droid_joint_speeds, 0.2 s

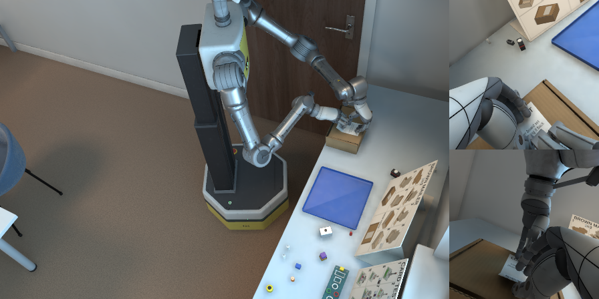R joints 9 23 -40 115 150 72 -101, 555 -106 877, 48 9 -87, 82 -40 41, 19, tips 15 31 136, 25 65 136, 7 66 136, -11 67 131. L joints 53 0 -57 63 43 -74 31, 611 -134 875, -38 11 -92, -76 53 38, 29, tips 15 -28 134, 25 -74 135, 6 -74 135, -12 -75 131. Torso joints 862. Base. Camera 345 -1519 2587, -17 59 -79, 99 7 -15

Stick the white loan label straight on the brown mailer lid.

[0.00, 0.00, 0.00, 0.00, 0.00, 0.00, 0.00, 0.85, 0.005, 0.009, 0.001, 0.000, 0.000, 0.000, 0.000, 0.000, 0.000, 0.000, 0.000, 0.000, 0.00, 0.00, 0.00, 0.00, 0.00, 0.00, 0.00, 0.64, 0.000, 0.000, 0.000, 0.000, 0.000, 0.000, 0.000, 0.000, 0.000, 0.000, 0.000, 0.000, 0.000, 0.000, 0.000, 0.00]
